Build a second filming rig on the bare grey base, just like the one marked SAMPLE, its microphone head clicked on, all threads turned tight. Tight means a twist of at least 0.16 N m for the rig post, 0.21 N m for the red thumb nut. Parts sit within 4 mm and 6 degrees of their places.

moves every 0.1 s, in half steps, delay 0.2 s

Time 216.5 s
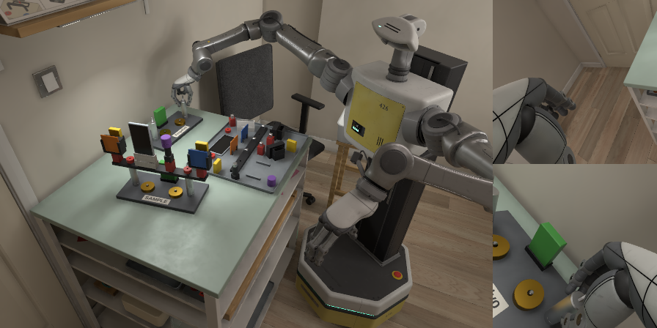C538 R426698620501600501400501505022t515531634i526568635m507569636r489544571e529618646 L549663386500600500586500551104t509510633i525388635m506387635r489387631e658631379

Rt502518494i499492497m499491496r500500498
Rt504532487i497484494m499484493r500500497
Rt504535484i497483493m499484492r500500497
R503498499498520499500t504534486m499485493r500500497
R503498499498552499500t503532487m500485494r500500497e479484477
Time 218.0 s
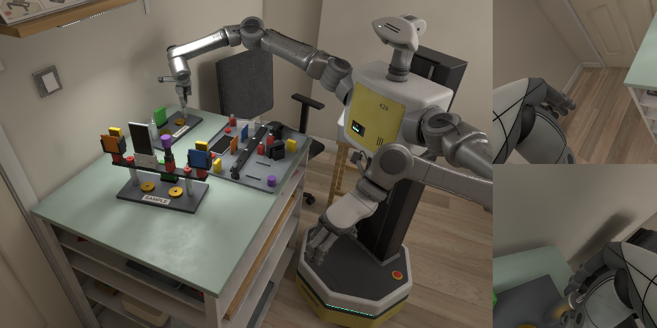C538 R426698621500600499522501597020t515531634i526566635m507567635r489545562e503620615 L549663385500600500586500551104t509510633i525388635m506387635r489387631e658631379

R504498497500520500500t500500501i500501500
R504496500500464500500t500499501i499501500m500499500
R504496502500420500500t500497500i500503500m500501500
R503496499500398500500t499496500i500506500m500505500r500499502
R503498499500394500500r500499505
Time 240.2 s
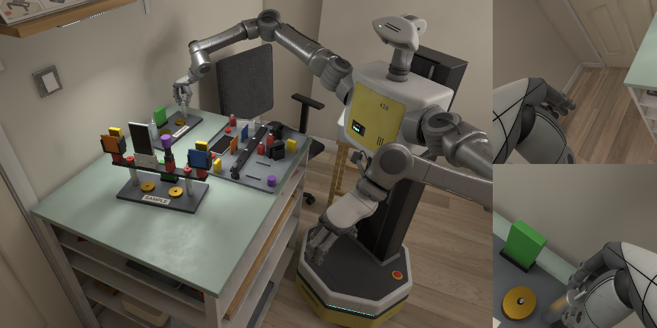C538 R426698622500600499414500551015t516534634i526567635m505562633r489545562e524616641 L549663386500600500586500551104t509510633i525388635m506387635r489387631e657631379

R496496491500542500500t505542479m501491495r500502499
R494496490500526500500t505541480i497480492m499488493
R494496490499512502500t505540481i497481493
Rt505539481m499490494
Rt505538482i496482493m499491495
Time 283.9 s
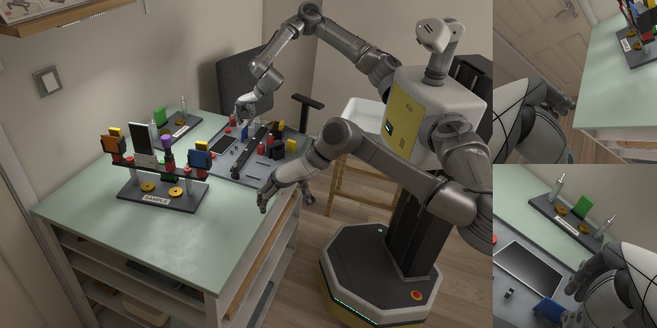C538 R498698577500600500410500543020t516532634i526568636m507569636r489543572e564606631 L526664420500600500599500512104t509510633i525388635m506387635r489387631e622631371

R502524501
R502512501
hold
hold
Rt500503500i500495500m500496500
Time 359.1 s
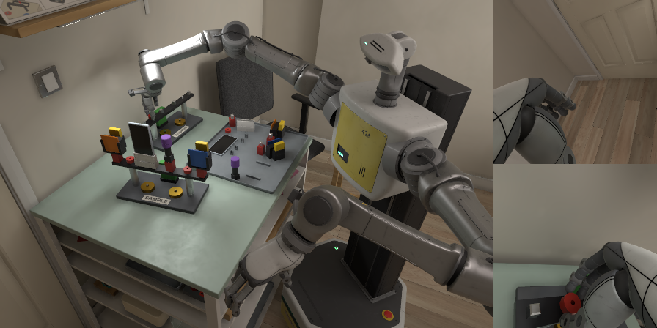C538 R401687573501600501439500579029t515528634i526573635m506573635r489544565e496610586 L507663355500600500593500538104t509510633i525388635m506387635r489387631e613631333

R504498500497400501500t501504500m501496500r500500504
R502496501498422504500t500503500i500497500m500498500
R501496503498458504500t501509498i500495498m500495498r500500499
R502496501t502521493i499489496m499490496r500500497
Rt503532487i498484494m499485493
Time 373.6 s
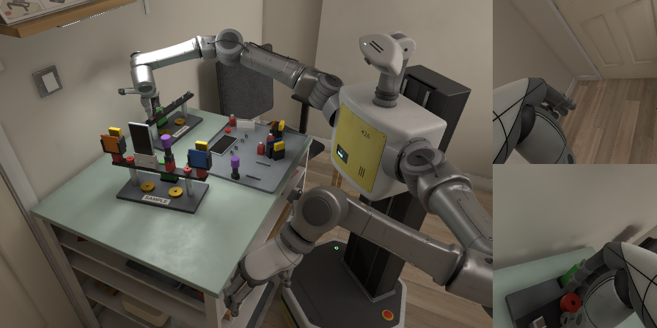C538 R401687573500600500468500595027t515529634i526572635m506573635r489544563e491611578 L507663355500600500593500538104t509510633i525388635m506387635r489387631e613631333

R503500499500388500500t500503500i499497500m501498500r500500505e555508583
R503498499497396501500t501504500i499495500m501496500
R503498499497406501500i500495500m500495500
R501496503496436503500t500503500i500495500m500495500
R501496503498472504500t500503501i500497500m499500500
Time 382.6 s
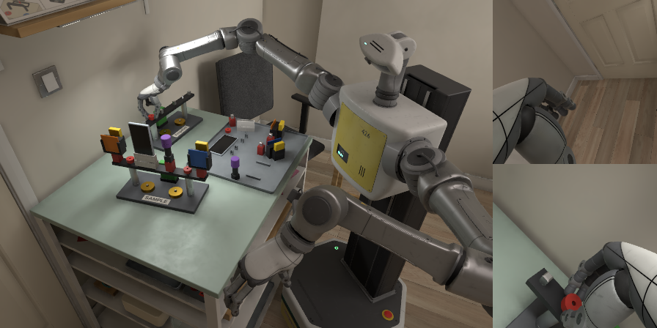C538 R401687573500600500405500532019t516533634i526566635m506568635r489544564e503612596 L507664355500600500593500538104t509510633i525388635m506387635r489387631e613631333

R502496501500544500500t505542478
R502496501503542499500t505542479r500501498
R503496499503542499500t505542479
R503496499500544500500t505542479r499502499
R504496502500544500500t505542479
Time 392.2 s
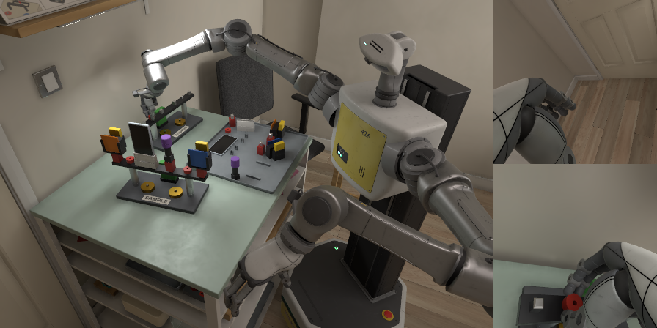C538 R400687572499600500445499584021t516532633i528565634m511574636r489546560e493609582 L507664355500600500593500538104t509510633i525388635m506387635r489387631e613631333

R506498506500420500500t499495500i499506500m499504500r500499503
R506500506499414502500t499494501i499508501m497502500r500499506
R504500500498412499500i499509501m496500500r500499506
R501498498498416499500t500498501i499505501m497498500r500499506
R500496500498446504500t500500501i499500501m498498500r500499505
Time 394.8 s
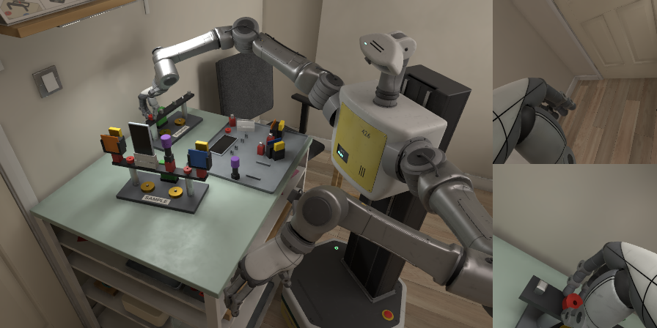C538 R401687572499600500419500559017t516534634i527565634m505569635r489546561e499610591 L507664355500600500593500538104t509510633i525388635m506387635r489387631e613631333

R503498499500544500500t504540481m495478490
R503496499500542500500t505540481i496482493m494479490
R504498500501530498500t505539482i497483494
Rt504538482i497485494m497478489
Rt504538482m496477489
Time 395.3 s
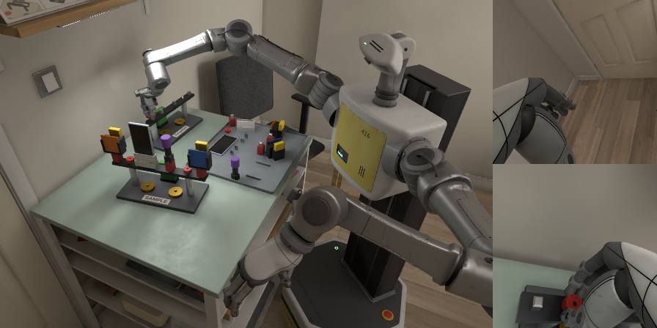C538 R400687572500600500445500584018t516534634i526565634m510570636r489546560e493611582 L507664355500600500593500538104t509510633i525388635m506387635r489387631e613631333

Rt504538483
Rt503531487i497488495m497481491
Rt501512496i499495498m499492497
Rt500499500i501500500m501500500
Ri500501500m501500500
Rt500499500m501500500
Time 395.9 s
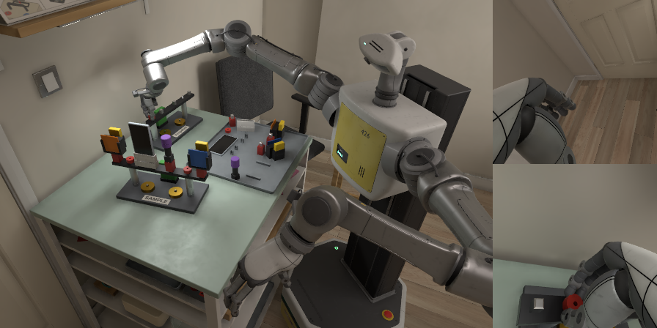C538 R400687572500600500446500584020t516533634i526566635m508571636r489546560e493611582 L507664355500600500593500538104t509510633i525388635m506387635r489387631e613631333

Ri499501500m500500499
R505498503t500498500i499501500m500502500
Rt499494500i499505500m499505499r500499503
Rt498491500i499510500m499507500r500498506
Rt499494500i499510500m498504499r500497507
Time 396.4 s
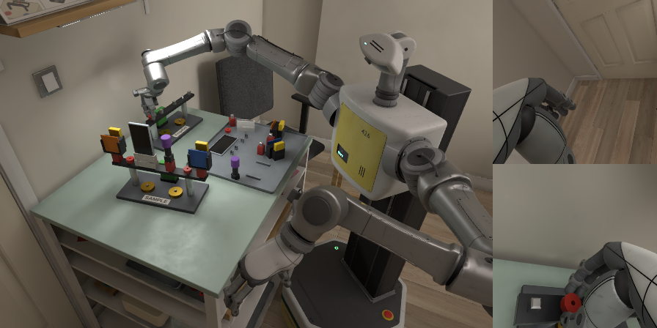C538 R401687573500600500446500584027t515529634i526570635m509575636r489546561e493611582 L507663355500600500593500538104t509510633i525388635m506387635r489387631e613631333

Ri500505500m499501500r500498507
Ri501500500
Rt500501500i500498500r500500503
Ri500499500
Rr500500501
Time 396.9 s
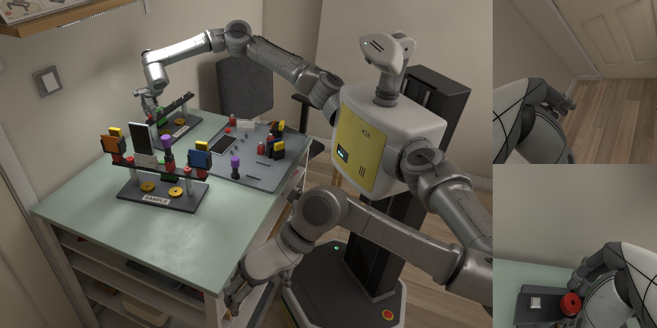C538 R401687573500600500446500584038t514524634i526578635m507578636r489543570e493611582 L507664355500600500593500538104t509510633i525388635m506387635r489387631e613631333

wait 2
R515480506502506501500
R530462512502516501500t500499500i500501500
R550452521499530502500
R571454528498542499500
R591468538499556497500
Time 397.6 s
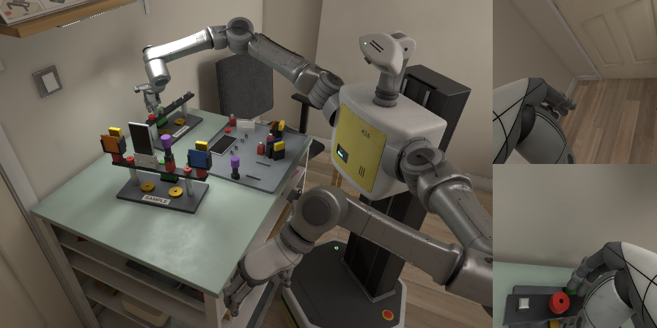C538 R408680576499600500460500592039t514523634i526578635m507578636r489543571e496607585 L507664355500600500593500538104t509510633i525388635m506387635r489387631e613631333

R603484545501564498500
R608502548501568498500
R613514548499570497500
R613526548499570497500
R613532548499570497500
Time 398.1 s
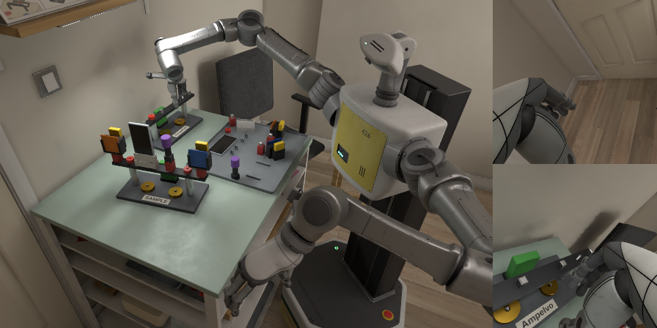C538 R433679587499600500512501599039t514523634i526578635m507578636r489543571e506605596 L507664355500600500593500538104t509510633i525388635m506387635r489387631e613631333

R613538548500570496500
R613544548500570496500
R611546547499568497500
R609548546499566497500
R603546545499562497500
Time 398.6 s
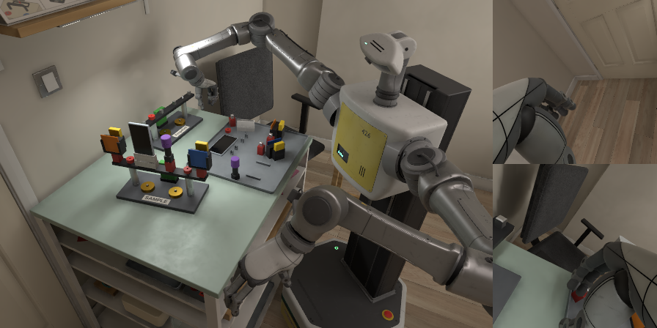C538 R462689599499600500568501573039t514523634i526578635m507578636r489543571e519612610 L507664355500600500593500538104t509510633i525388635m506387635r489387631e613631333

R591542538499556497500
R570532530499544497500
R548520520498530499500
R526508510500516500500
hold
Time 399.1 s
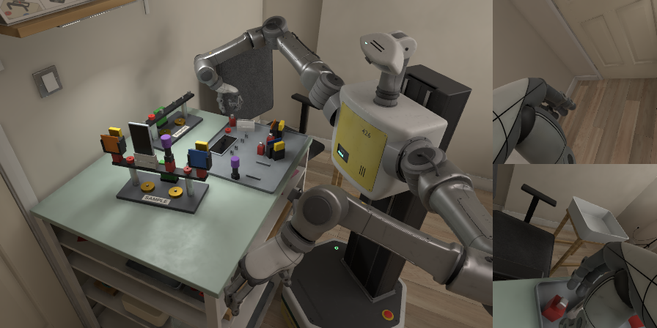C538 R482699608500600500593500537039t514523634i526578635m507578636r489543571e532617620 L507663355500600500593500538104t509510633i525388635m506387635r489387631e613631333

hold
hold
R503514499
R502530501
R502540501
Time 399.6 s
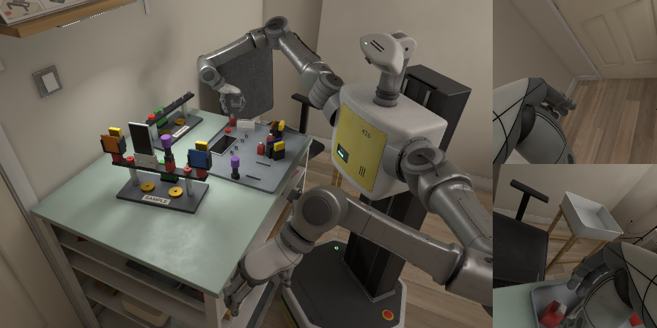C538 R483702608500600500594500534039t514523634i526578635m507578636r489543571e533618620 L507663355500600500593500538104t509510633i525388635m506387635r489387631e613631333

R502542501
R502536501
R502528501e486512497
R503514499e492508498
hold
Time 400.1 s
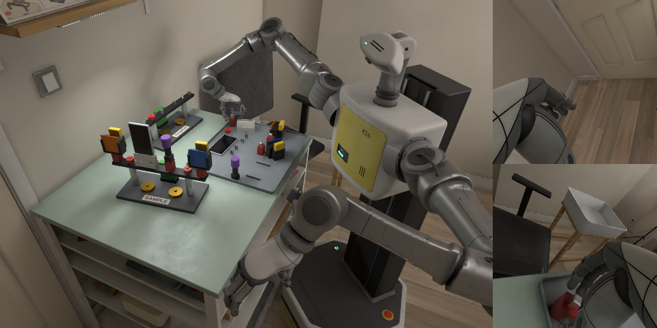C538 R483711609500600500594500534039t514523634i526578635m507578636r489543571e528619618 L507664355500600500593500538104t509510633i525388635m506387635r489387631e613631333

R501496498
Rt500501500i500499500m499498499
Rt501505500i500495500m499494499
Rt501508500i500492500m500491500
Rt502510500i500490500m500489500
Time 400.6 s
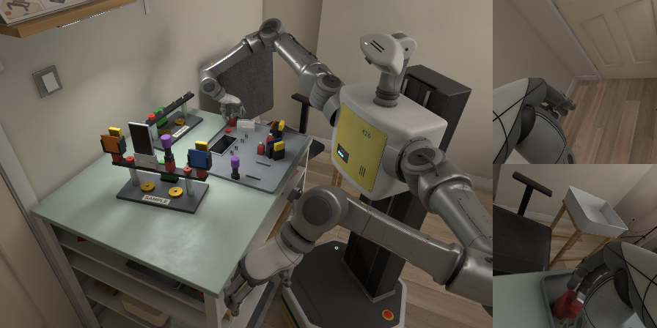C538 R483712609500600500594500534036t514525634i526577635m507576635r489543571e528619618 L507663355500600500593500538104t509510633i525388635m506387635r489387631e613631333

Rt500501500i500498500m500501500
Rt500506498i499498499m500499498r500500499
Rt501515496i499495498m500495497r500500497
Rt502521493i499490497m500490496
R503496499t501519494r500500497
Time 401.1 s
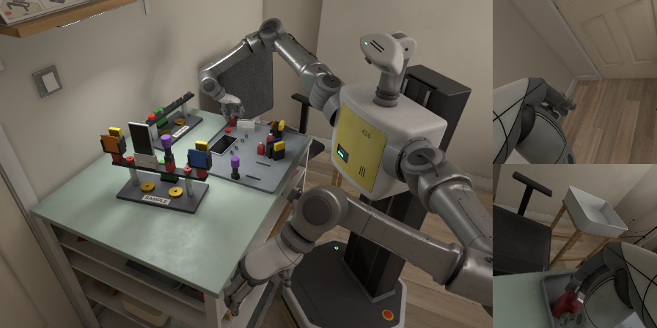C538 R483712609500600500594500534023t516532633i525571635m507570634r489543570e528619618 L507663355500600500593500538104t509510633i525388635m506387635r489387631e613631333

R503482499t501519494i499489497m499489497r500500497
R503466499t501518494r500500497
R503460499t501519494r500501497
R503462499t501519494i498490497r500501497
R503478499t501519494r500501497
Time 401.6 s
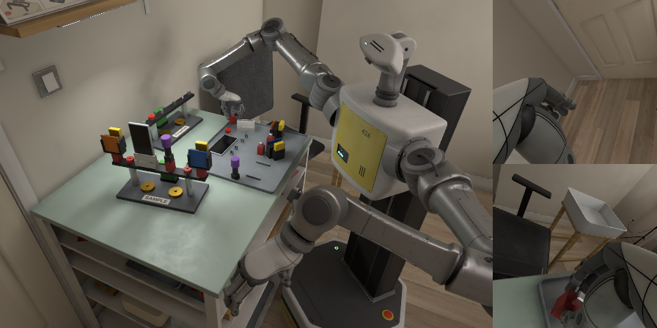C538 R483706609500600500594500534021t516533633i526570635m507569635r489544564e531618619 L507663355500600500593500538104t509510633i525388635m506387635r489387631e613631333

Rt501519494r500501497
R500498500t501519494
Rt501519494r500501499
R499496497500498500500t501519494r500502499
R489490492500488500500t501519494m500490496
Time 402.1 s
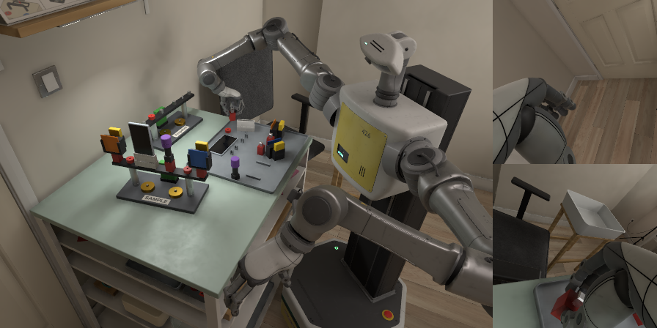C538 R483704609500600500594500534021t516533633i525570635m507569635r489545561e531618620 L507664355500600500593500538104t509510633i525388635m506387635r489387631e613631333

R471482482500476500500t501519494
R450472470500462500500t501519494
R434464462500448500500t501519494
R424458456500438500500t500519494
R419456453500436500500t500519494
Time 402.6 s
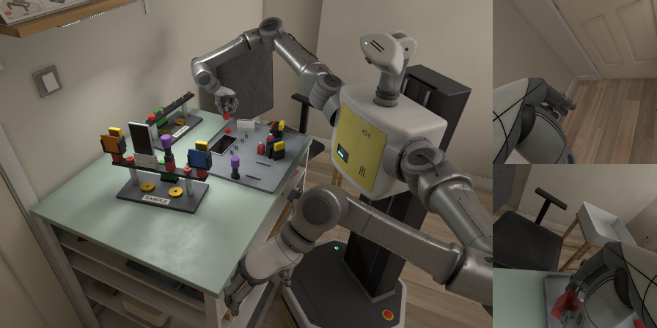C538 R473699603500600500581500558021t516533633i525570635m507569635r489547560e524617616 L507663355500600500593500538104t509510633i525388635m506387635r489387631e613631333

R415456451502434501500t500519494
R415456451502432501500t500519494e452478455
R414456453502432501500t500519494
R414458453502434501500t500519494
R416462454502434501500t500519494
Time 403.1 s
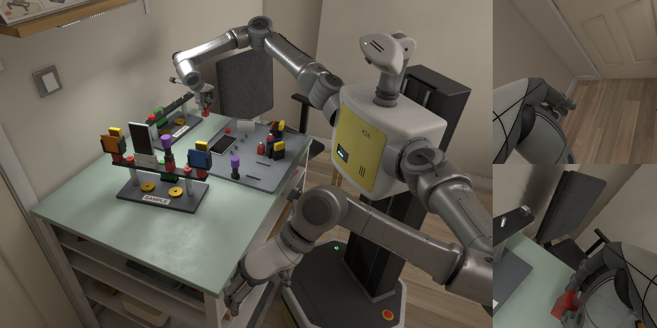C538 R447687590502600501527499596021t516533633i525570635m507569635r489547560e512613606 L507664355500600500593500538104t509510633i525388635m506387635r489387631e613631333

R416462454499432502500t500519494
R416464454499432502500t500519494
R416466454501432503500t500519494
R417470452501432503500t500519494
R414472453501432503500t500519494m499489495e479494472
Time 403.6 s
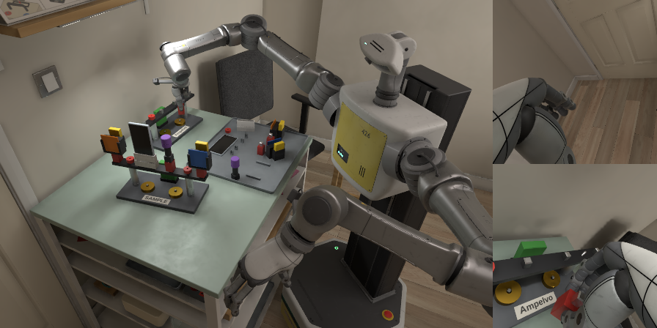C538 R426679579502600502472499596021t516533633i525570635m507569635r489547560e506610598 L507663355500600500593500538104t509510633i525388635m506387635r489387631e613631333

R416480454501434503500t500519494e477498471
R416484454498434504500t500519494e476504473
R423496458498438504500t500519494m499490496
R431504464500446504500t500519494
R448512474500458504500t500519494
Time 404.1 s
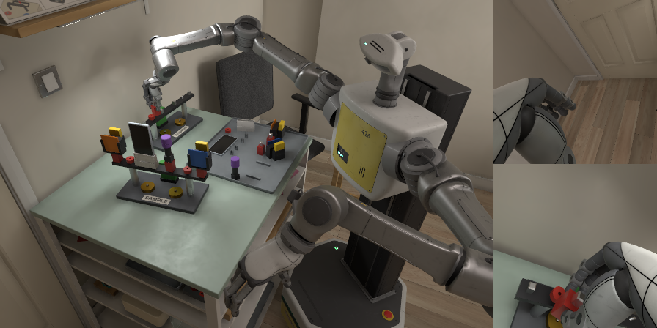C538 R404674566501600503423499563021t516532634i525570635m507569635r489547560e499610591 L507664355500600500593500538104t509510633i525388635m506387635r489387631e613631333

R467514482498472504500t500519494
R484508491498486504500t499519494
Rt499519494
Rt499519494
Rt499519494
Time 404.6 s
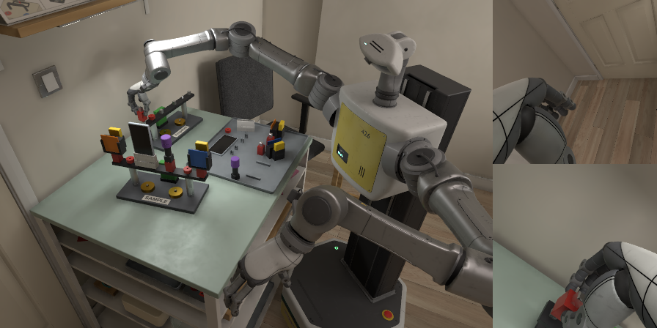C538 R395677562499600503410498544021t516532634i525570635m506569635r489547560e496613588 L507663355500600500593500538104t509510633i525388635m506387635r489387631e613631333

Rt499519494
R503504499500498500500t499519494
R502512501t499519494
R504514502498498499500t499519494
R504514500t499519494
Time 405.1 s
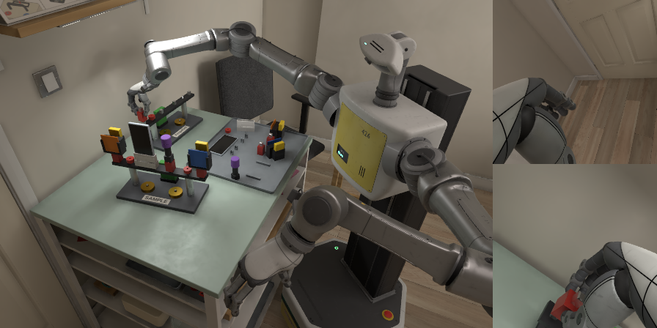C538 R395678562499600503410498543021t516532634i525570635m506569635r489547560e496614589 L507664355500600500593500538104t509510633i525388635m506387635r489387631e613631333

Rt498519494
Rt498519494
R502498501t498519494
Rt498519494
R503498499t498519494i499491498
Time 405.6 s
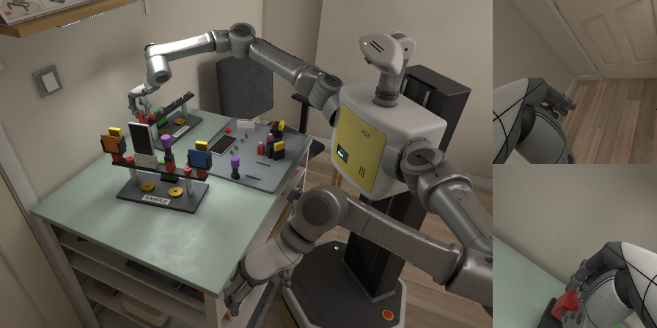C538 R395681562499600502410498543021t516532634i525570635m506569635r489547560e496615589 L507664355500600500593500538104t509510633i525388635m506387635r489387631e613631333

R503508499t498519494
R503516499t498514496i500493498m500492497
R504514502t499505499i500498499m500497499
R504504502t500499500i500500499m500501500
Ri499501500
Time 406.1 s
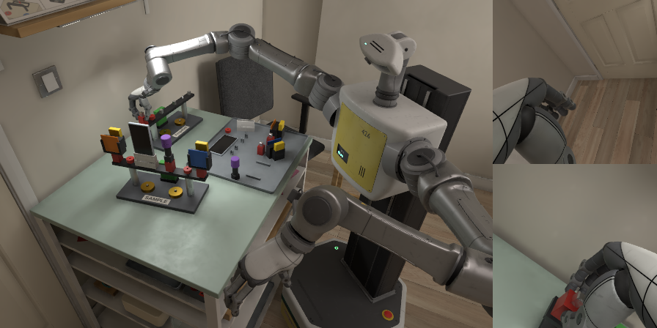C538 R395683562499600502410498543022t515532634i526570635m506569635r489547560e496616589 L507664355500600500593500538104t509510633i525388635m506387635r489387631e613631333

Ri500501500m500501500
Rt500499500i500501500m500501500
Rt500497500i500503500m500503500
Rt499493500i500506500m500506500r500499503
Rm500506500r500497506
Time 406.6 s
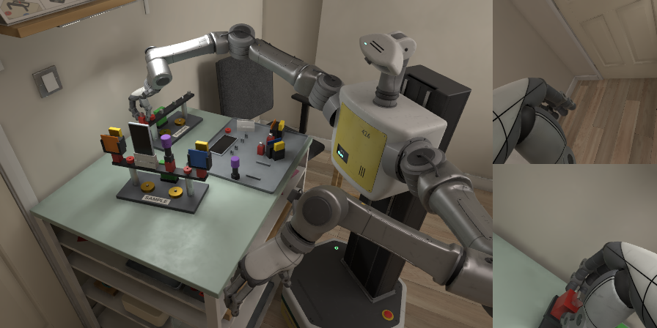C538 R395683562499600502410499543028t515528634i525573635m506573635r489547560e496616589 L507664355500600500593500538104t509510633i525388635m506387635r489387631e613631333

Rr500497507
Rr500498507
hold
Rr500500503
hold
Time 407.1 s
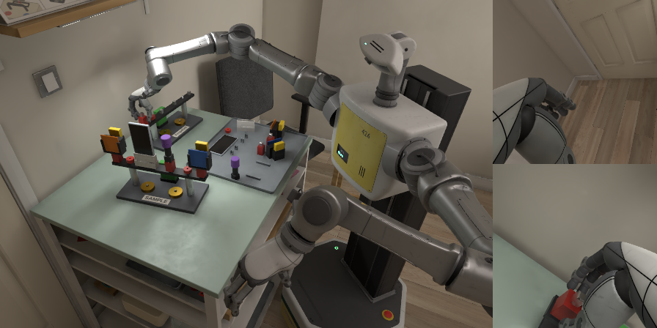C538 R395683562499600502410499543038t514523634i525577635m506578635r489543570e496616589 L507664355500600500593500538104t509510633i525388635m506387635r489387631e613631333

Rr500500501
R503494499
R503476499
R504456500
R514442503500504500500
R526438507500508500500t500501500m500499500
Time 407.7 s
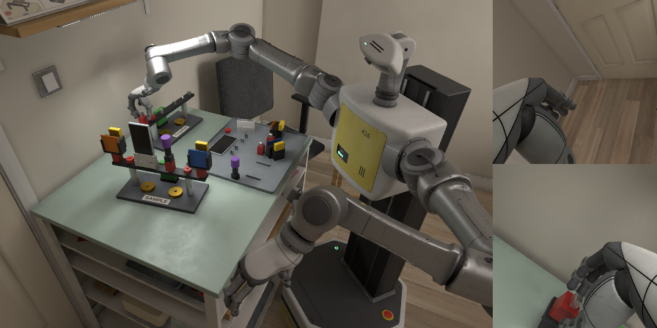C538 R395679562499600502410499543038t514523634i525577635m506578635r489543571e497614589 L507664355500600500593500538104t509510633i525388635m506387635r489387631e613631333

R544446515500514500500t501504500i500497500m500496500
R564458521500520500500
R583474532500528500500t501504500i500497500
R595490534500532500500t500501500i500501500
R602506535499534497500t500508499i500497500m500496499r500500498e544492540
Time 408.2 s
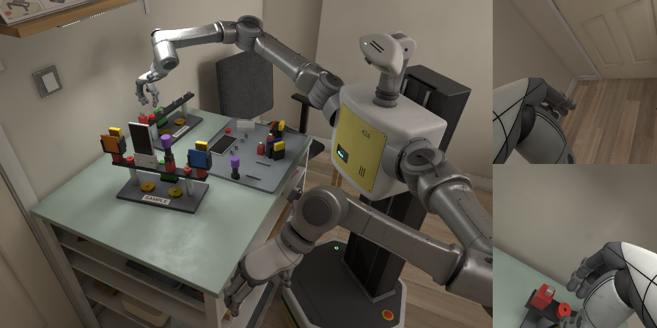C538 R408667567498600502418498557031t515527634i525575635m506574635r489543571e505609597 L507664355500600500593500538104t509510633i525388635m506387635r489387631e613631333

R602516535499536497500t500501500i500499500m501499500r500500501e543496537
R602524535499536497500t500505499i500497500m500498500r500500499
R599528536499534497500t499497501i500500501m500502501r500500501
R599532536499532497500
R599536536500532496500
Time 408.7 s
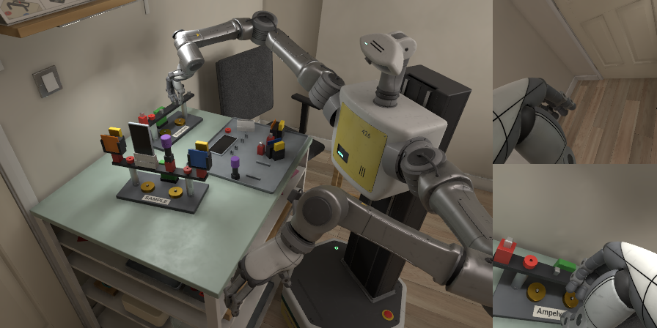C538 R434672576498600501439498579025t515531633i525573635m507572635r489543570e519609609 L507664355500600500593500538104t509510633i525388635m506387635r489387631e613631333

R597538535500534496500
R598540533499534497500
R596540532501532498500
R595542534499532497500
R595544534499532497500
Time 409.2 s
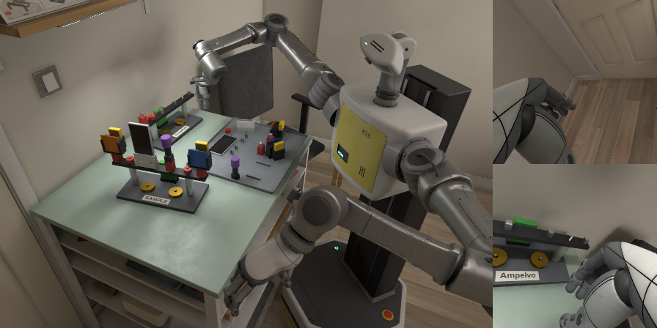C538 R460682585499600501465499594029t515529634i525573636m507573635r489543571e532614619 L507663355500600500593500538104t509510633i525388635m506387635r489387631e613631333

R596546532499532497500
R596546532499532497500
R594546533499532497500e546520521
R589544533499530497500e547522519
R580540528500528500500e542516514
